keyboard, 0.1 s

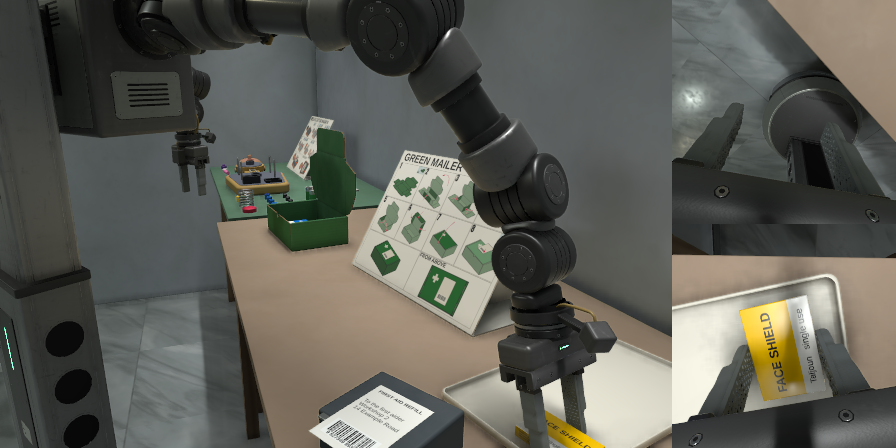R 251 399 515, 13 97 -22, -86 0 -51, 55. L -397 267 1382, 1 100 1, 74 0 -68, 70. Base. Camera 1200, -1 26 97, 100 2 0

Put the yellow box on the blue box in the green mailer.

R> r11 x3
